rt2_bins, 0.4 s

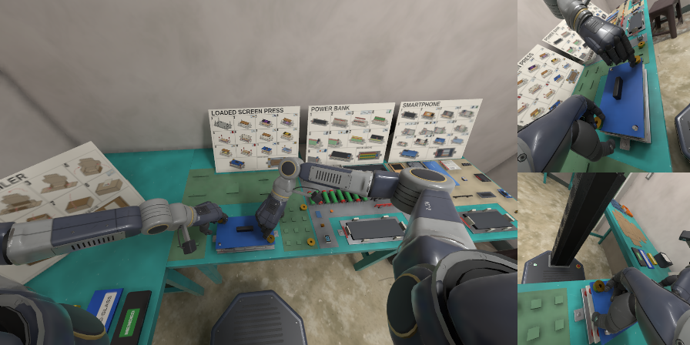R 355 -72 76, 0 1 -100, -77 64 1, 26, tips 15 21 125, 13 81 125, 7 44 74, -10 41 66, -21 39 60. L 376 122 76, 0 -1 -100, -57 82 -1, 25, tips 15 -21 124, 15 -79 126, 6 -44 74, -10 -40 66, -21 -39 59. Base. Camera 111 -6 666, 65 -6 -76, -8 -100 0

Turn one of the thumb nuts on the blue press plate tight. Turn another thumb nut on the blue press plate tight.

0 124 114 128 128 128 128 200 128 128 128 129 123 127 128 128 128 128 128 128 128 128 128 135 141 128 128 128 128 202 128 128 128 128 132 128 128 128 128 128 128 128 128 128 128 128 128 128
